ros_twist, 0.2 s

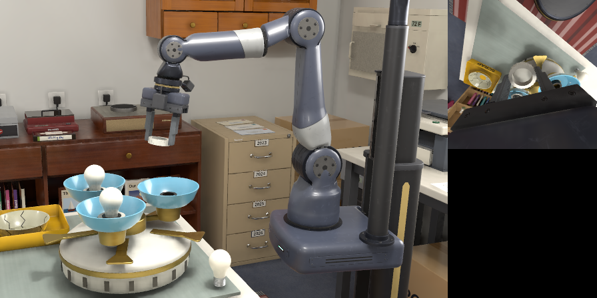R 490 23 269, 15 6 -99, -87 48 -10, 53. Base. Camera 609 1423 606, -19 -95 -25, -98 19 2

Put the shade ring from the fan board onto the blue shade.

twist: {linear: {x: -0.010, y: 0.115, z: 0.190}, angular: {x: -0.25, y: -0.30, z: 2.03}}
gripper: {position: 0.043}
cmd_vel: {linear: {x: 0.000, y: 0.000}, angular: {z: 0.00}}
